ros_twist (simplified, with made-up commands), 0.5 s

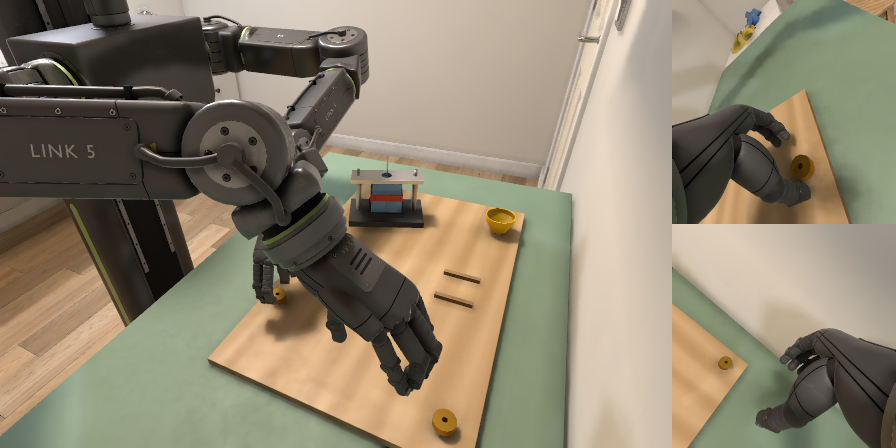R 656 -299 971, -1 1 -100, 100 0 -1, 58, tips 13 4 104, 18 74 105, 4 74 105, -10 75 102, -23 75 92. L 429 -146 833, 0 1 -100, -28 96 1, 53, tips 13 -6 105, 20 -72 105, 5 -72 105, -8 -33 55, -18 -33 50. Base. Camera 736 -518 1261, -38 73 -57, 90 44 -4

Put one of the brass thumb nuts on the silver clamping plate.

right_twist: {linear: {x: 0.000, y: 0.000, z: 0.000}, angular: {x: 0.00, y: 0.00, z: 0.00}}
right_gripper: {position: 0.058}
right_thumb: {thumb_x: 0.000, thumb_y: 0.000, thumb_z: 0.000}
right_index: {index_x: 0.000, index_y: 0.000, index_z: 0.000}
right_middle: {middle_x: 0.000, middle_y: 0.000, middle_z: 0.000}
right_ring: {ring_x: 0.000, ring_y: 0.000, ring_z: 0.000}
right_little: {little_x: 0.000, little_y: 0.000, little_z: 0.000}
left_twist: {linear: {x: 0.000, y: 0.002, z: -0.005}, angular: {x: 0.00, y: 0.00, z: 0.00}}
left_gripper: {position: 0.050}
left_thumb: {thumb_x: 0.000, thumb_y: -0.006, thumb_z: 0.000}
left_index: {index_x: 0.000, index_y: 0.006, index_z: 0.000}
left_middle: {middle_x: 0.000, middle_y: 0.006, middle_z: 0.000}
left_ring: {ring_x: 0.000, ring_y: 0.000, ring_z: 0.000}
left_little: {little_x: 0.000, little_y: 0.000, little_z: 0.000}
cmd_vel: {linear: {x: 0.000, y: 0.000}, angular: {z: 0.000}}
